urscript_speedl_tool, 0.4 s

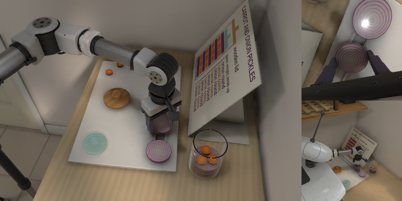R 28 670 502, 1 100 0, -83 1 -55, 70. Base. Camera 717, 0 75 66, 100 1 0

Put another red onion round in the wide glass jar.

speedl(in_tool([0.017, -0.003, -0.151, 0.01, -0.01, -0.71]), a=5)
rq_move(102)
set_base([0.000, 0.000, 0.000])
